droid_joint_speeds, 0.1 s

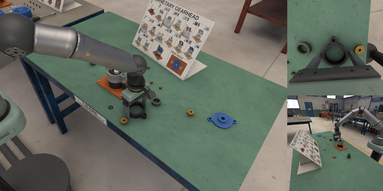R joints 69 49 37 88 -34 55 -106, 457 -407 839, 0 0 -100, -100 8 0, 90. Torso joints 469. Base. Camera 13 -798 1509, 55 44 -71, 64 -77 3

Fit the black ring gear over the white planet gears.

[0.00, 0.00, 0.00, 0.00, 0.00, 0.00, 0.00, 0.39, 0.000, 0.000, 0.000, 0.00]
